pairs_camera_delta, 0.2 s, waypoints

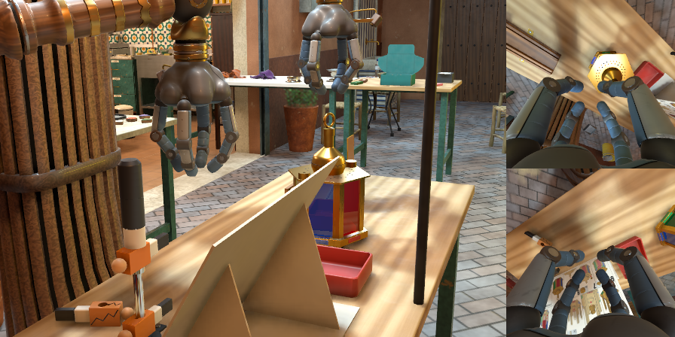R -102 -11 1021, 2 97 25, 99 2 -16, 40, tips 0 -30 179, 30 0 179, 0 30 179, -30 0 179. L 175 -191 1313, 2 97 24, 80 13 -59, 44, tips 0 32 179, 32 0 179, 0 -32 179, -32 0 179. Base. Camera 474, -2 -97 -24

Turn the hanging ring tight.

R: position x=+0 y=-1 z=+0 rotation rx=+0.0 ry=+0.0 rz=-0.1 grip=-1 thumb thumb_x=+0 thumb_y=+0 thumb_z=+0 index index_x=+0 index_y=+0 index_z=+0 middle middle_x=+0 middle_y=+0 middle_z=+0 ring ring_x=+1 ring_y=+0 ring_z=+0 | L: position x=+6 y=-24 z=+61 rotation rx=+0.4 ry=-0.3 rz=+0.3 grip=-1 thumb thumb_x=+0 thumb_y=+0 thumb_z=+0 index index_x=+0 index_y=+0 index_z=+0 middle middle_x=+0 middle_y=+0 middle_z=+0 ring ring_x=-1 ring_y=+0 ring_z=+0 | base forward=+0 left=+0 turn_left=+0.0
